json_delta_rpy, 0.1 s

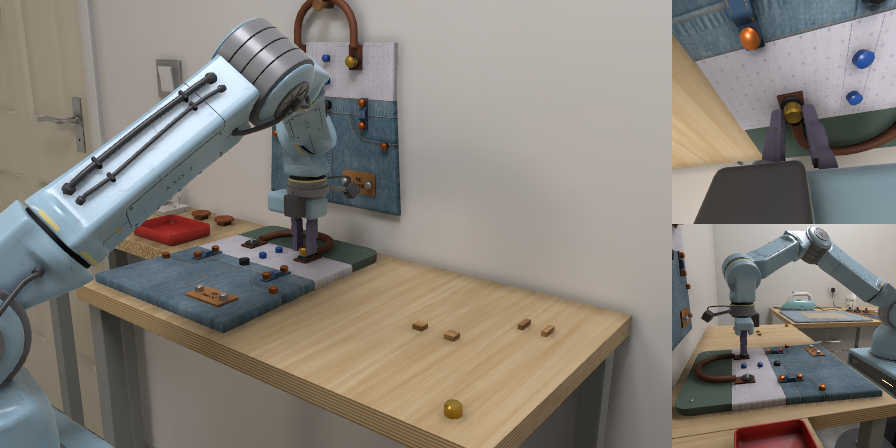R 646 80 44, 0 0 -100, 0 100 0, 18. Camera -172 -667 393, 74 62 -27, 64 -77 -1

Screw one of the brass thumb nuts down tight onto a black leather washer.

{"arm": {"position": {"x": 0.2, "y": -0.1, "z": 0.3}, "rotation": {"roll": 0.0, "pitch": 0.0, "yaw": -3.9}, "grip": 0.00}}
